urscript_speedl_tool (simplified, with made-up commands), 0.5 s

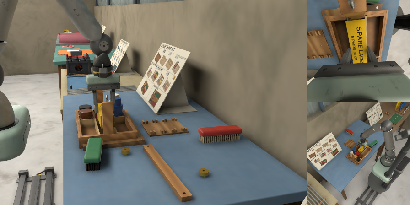R -176 340 1086, 0 100 0, -96 0 -26, 46. Base. Camera 441, 0 28 96, 100 0 0

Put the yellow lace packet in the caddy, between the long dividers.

speedl(in_tool([0.004, 0.001, 0.057, 0.00, 0.00, 0.00]), a=5)
rq_move(158)
set_base([0.000, 0.000, 0.000])
